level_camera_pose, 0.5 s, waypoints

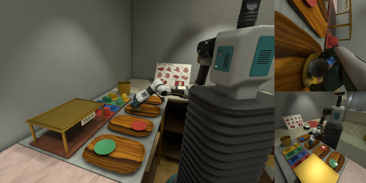R 3 409 871, -40 79 46, -76 -1 -65, 68, tips 15 5 124, 24 88 125, 6 88 125, -10 40 66, -22 39 59. Base. Camera 445, 1 32 95, 100 -2 0
R501602468460579546424499435068t500500500i500500500m500500500r500500500l500500500 B500500500

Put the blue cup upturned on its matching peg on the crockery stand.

R500601468495600505424499435068
